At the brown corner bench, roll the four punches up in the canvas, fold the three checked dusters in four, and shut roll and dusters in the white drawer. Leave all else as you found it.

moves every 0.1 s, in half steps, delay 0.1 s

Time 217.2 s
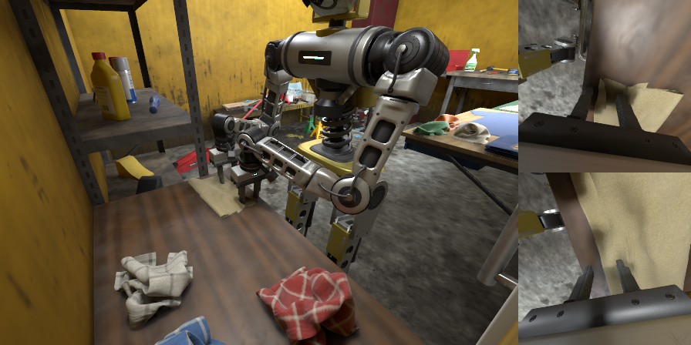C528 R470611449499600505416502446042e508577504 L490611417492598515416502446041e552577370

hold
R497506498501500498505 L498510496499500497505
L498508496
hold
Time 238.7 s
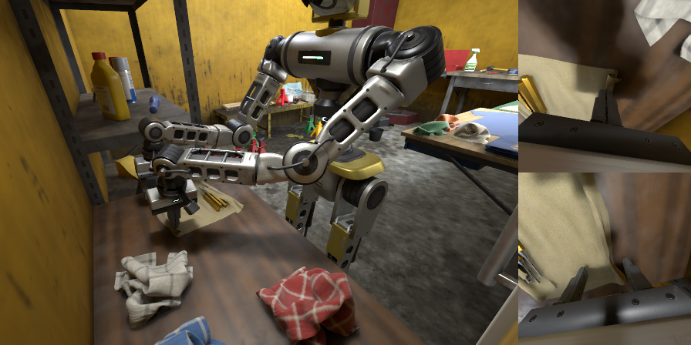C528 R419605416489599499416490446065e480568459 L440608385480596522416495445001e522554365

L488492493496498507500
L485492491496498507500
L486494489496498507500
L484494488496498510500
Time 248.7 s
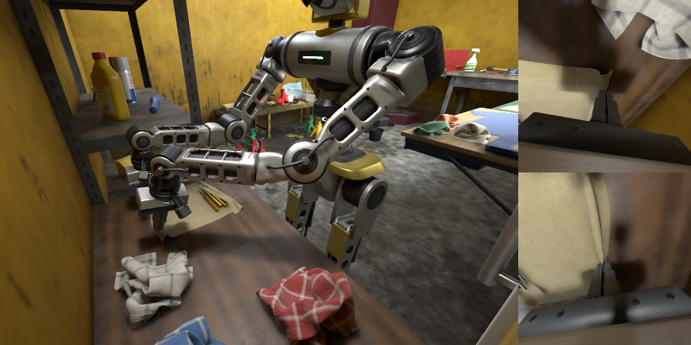C528 R414610412494600503416496446002e475563453 L431606378466593512420478444001e522553363

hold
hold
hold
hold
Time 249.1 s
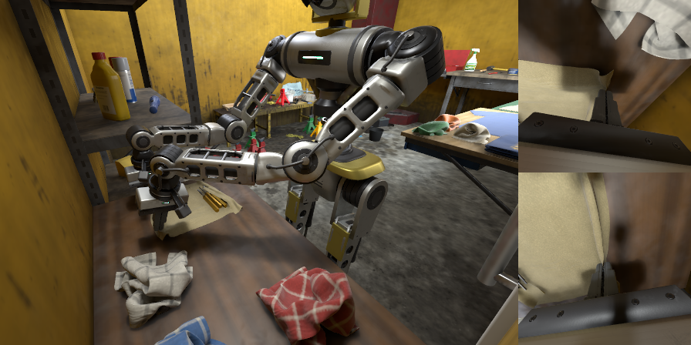C528 R414610412494600503416496446002e475563453 L431606378466593512420478444001e522553363

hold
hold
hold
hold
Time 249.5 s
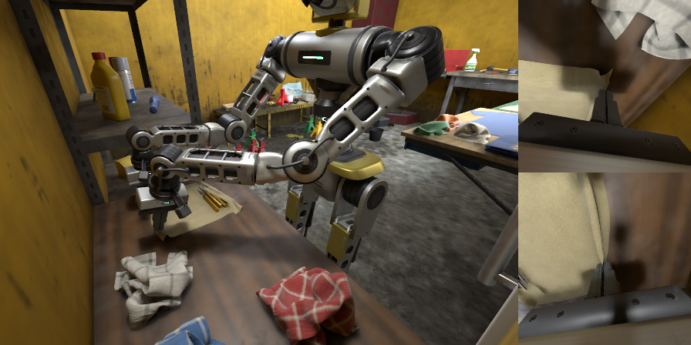C528 R414610412494600503416496446002e475563453 L431606378466593512420478444001e522553363

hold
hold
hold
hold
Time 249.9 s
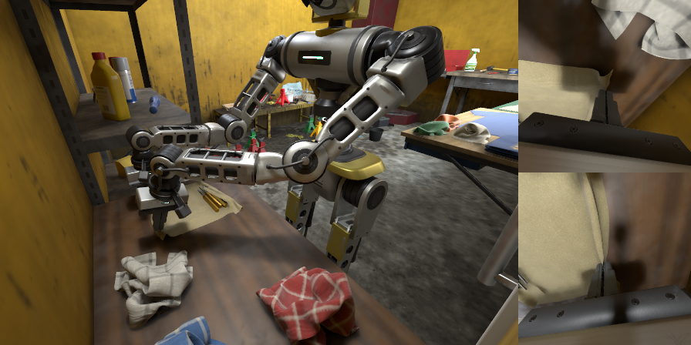C528 R414610412494600503416496446002e475563453 L431606378466593512420478444001e522553363

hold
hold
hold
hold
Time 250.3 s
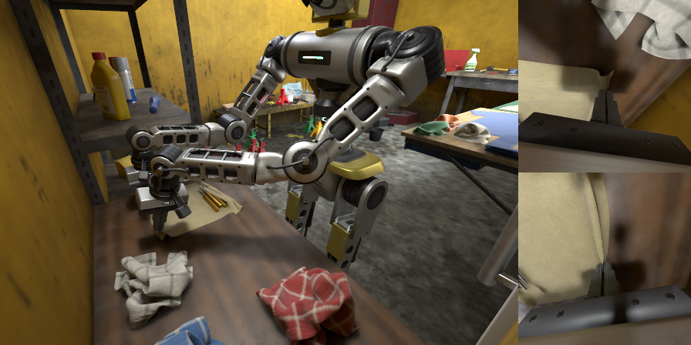C528 R414610412494600503416496446002e475563453 L431606378466593512420478444001e522553363

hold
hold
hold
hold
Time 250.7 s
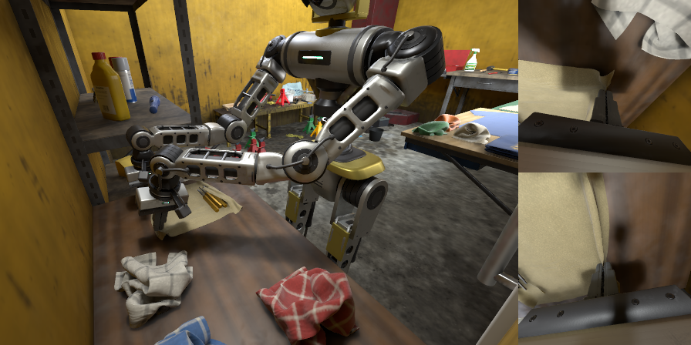C528 R414610412494600503416496446002e475563453 L431606378466593512420478444001e522553363

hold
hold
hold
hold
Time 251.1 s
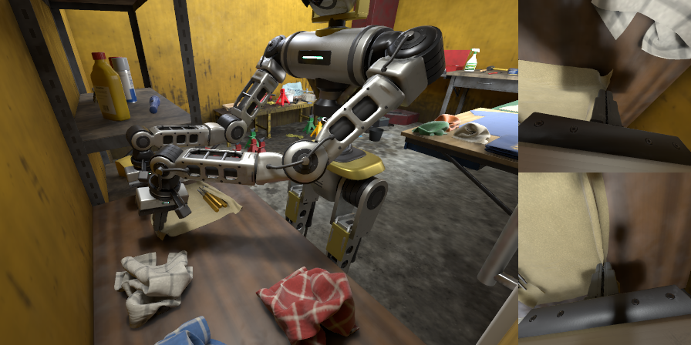C528 R414610412494600503416496446002e475563453 L431606378466593512420478444001e522553363

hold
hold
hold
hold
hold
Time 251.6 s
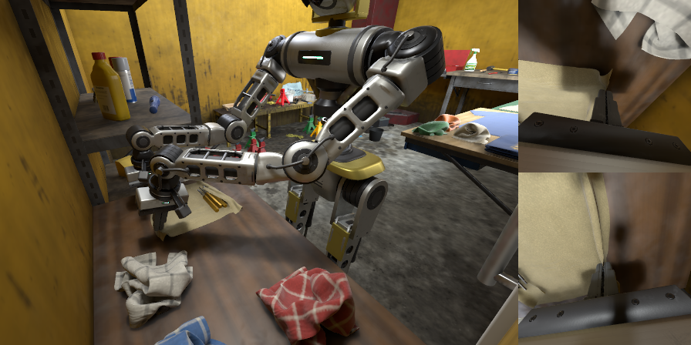C528 R414610412494600503416496446002e475563453 L431606378466593512420478444001e522553363

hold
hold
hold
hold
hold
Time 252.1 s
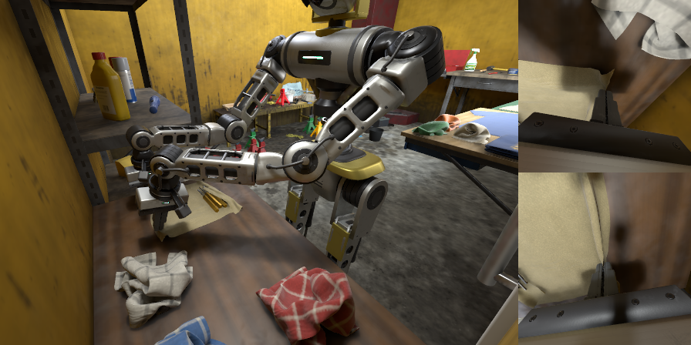C528 R414610412494600503416496446002e475563453 L431606378466593512420478444001e522553363

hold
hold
R502486501498498503500 L502490501
R503472502495498509500 L503478502497498501500
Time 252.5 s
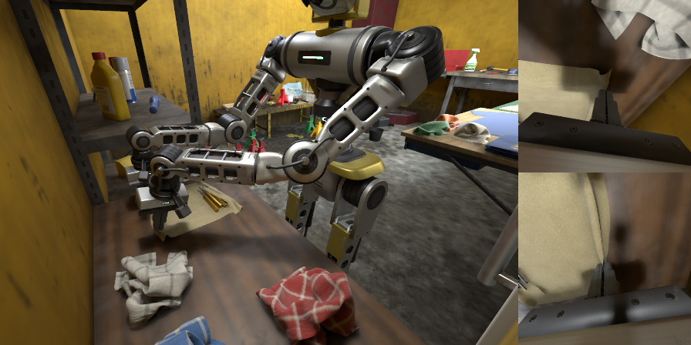C528 R414609412494600503416496446002e475563453 L431606378466593512420478444001e522553363

R506460506490498513500 L507466507496498500500
R509450508488498516500e519526530 L513460510496498500500
R513450510488498519500 L516458512494498501500
R516454512490498517500 L521460515494498501500
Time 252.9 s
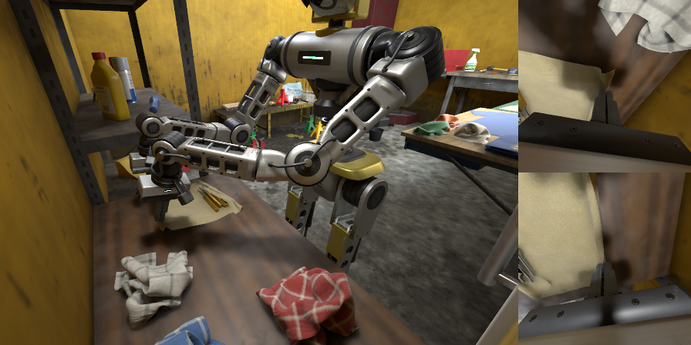C528 R416598414481598494419481445002e480569460 L434597380465593509421476443001e523555361

R521458515492498514500 L525460517494498506500
R524462517493500512500 L530462521492498509500
R528466520493500512500 L534464525491498511500
R530470523493500512500 L535468526491498511500
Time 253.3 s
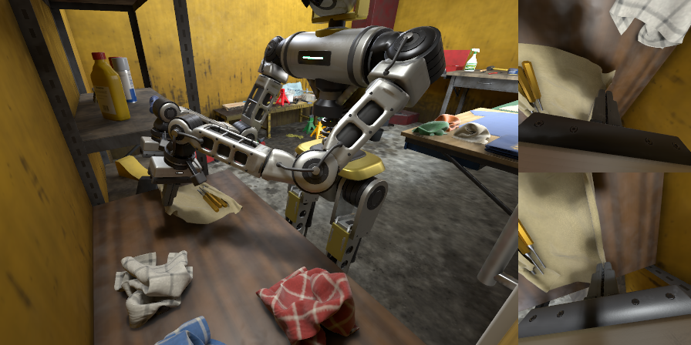C528 R422590418471595487422469446002e486573465 L440588384459591502424467444001e528558359

R532476524493500512500 L537472528491498511500
R533480523491500511500 L539478529492498509500
R535482524493500512500 L540480530492498509500
R535484526494498510500 L540484530491498511500
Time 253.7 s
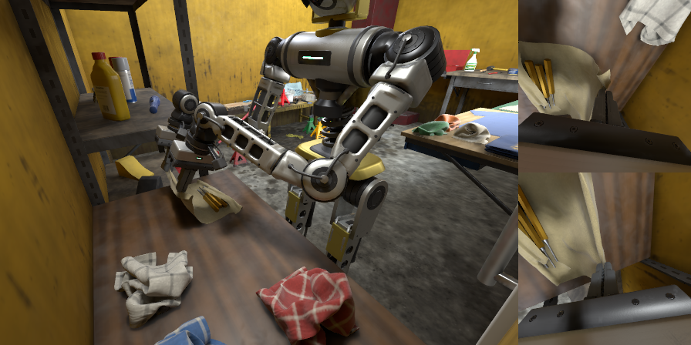C528 R428585422463591482425460448002e492577470 L448583390453588497428459445001e532562359

R535488526494498510500 L542488531491498511500
R535492526494500510500e540512541 L542490531490498508500
R537496528496500507500 L543494533494498506500
R537500528498500503500 L543500533495500504500
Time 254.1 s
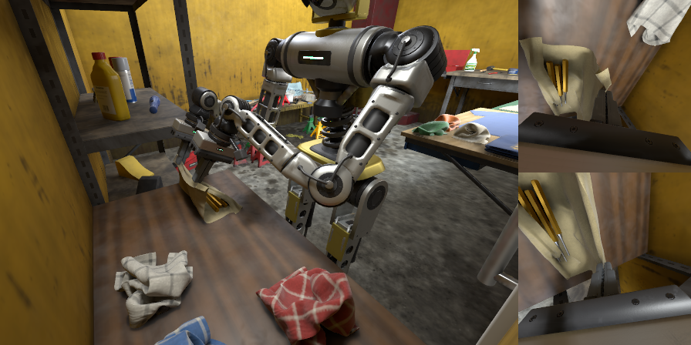C528 R437583429456587477429451450002e503580480 L458581398446583490432449447001e537566360

R537504528 L544506532
R539508529 L544508532498498499500
R539510529 L546510533498498499500
R537512528 L543512533
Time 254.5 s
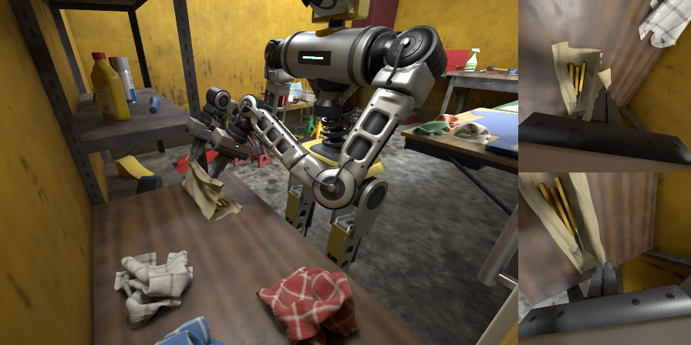C528 R445584435456587477429450450002e509581484 L467582404445583488433448447001e540569362

R538516526502500497500 L544516532500500496500
R538520526505500491500 L544520532502500489500
R537524528506500490500e526496526 L544526532503500488500
R537528528506500490500e529494529 L542530531505502489500
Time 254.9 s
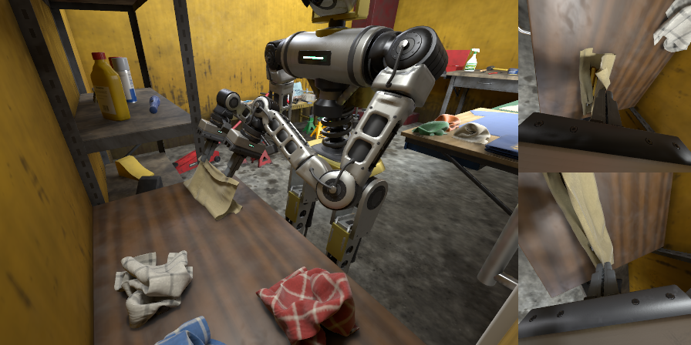C528 R454588441460589480427455448002e520581492 L478587412450586489430452447001e544573367

R535532526507500488500 L540532530506502487500
R533534523508502486500 L539536529507500485500
R531538522508502486500 L535540526507500485500
R530540521508500486500 L535542524507502485500
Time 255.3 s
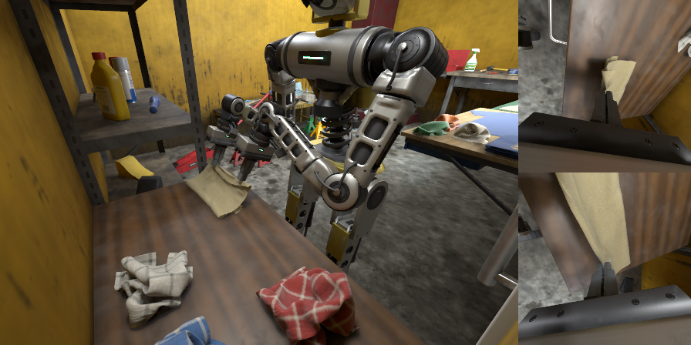C528 R461595446467593485423464447002e525580496 L485593417458590492426461445001e548575370

R529540522509500485500 L535544524506502483500
R528538520509500485500 L532544524506500483500
R521530515507500488500 L525536520506500487500
R514520511505500491500 L518526513504500490500
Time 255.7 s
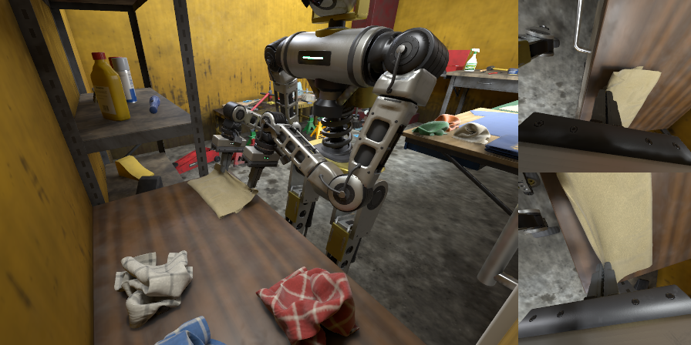C528 R467604451478597491420477445002e530578499 L493603423470595497421474444001e553578373

R509510505 L509512505
hold
R500500500 L500500500
hold
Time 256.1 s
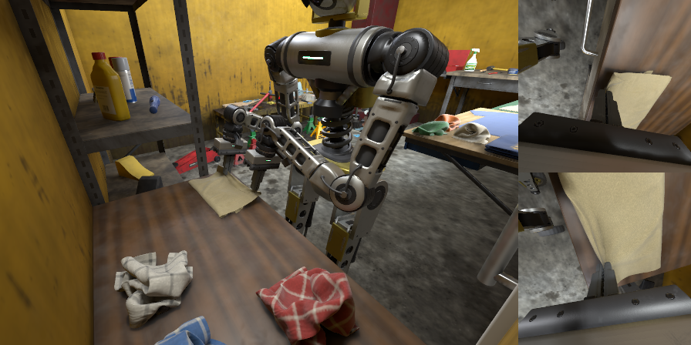C528 R468605451480598492419479445002e531578499 L494605424472596498421476444001e554578374

hold
hold
hold
hold
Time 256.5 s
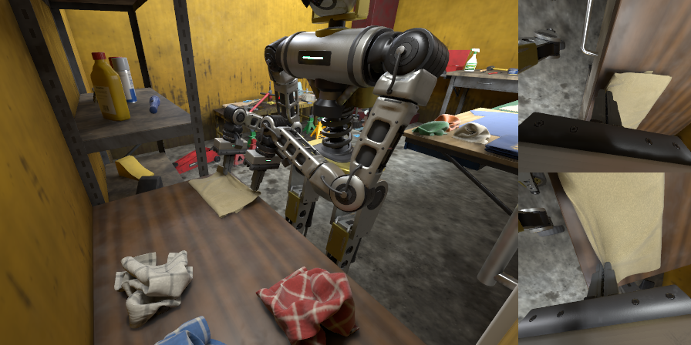C528 R468605451480598492419479445002e531578499 L494605424472596498421476444001e554578374

hold
hold
hold
hold
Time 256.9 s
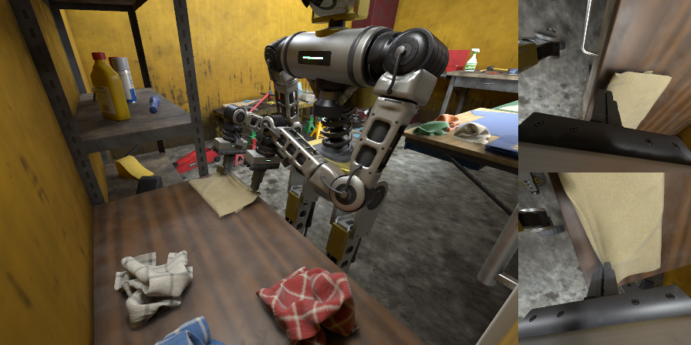C528 R468605451480598492419479445002e530578499 L494605424472596498421476444001e554578374

hold
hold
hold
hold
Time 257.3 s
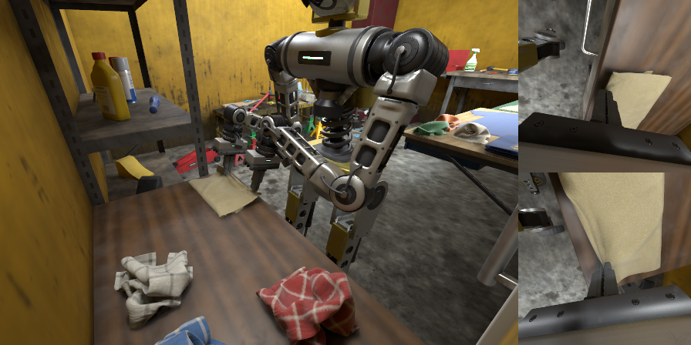C528 R468605451480598492419479445002e530578499 L494605424472596498421476444001e554578374

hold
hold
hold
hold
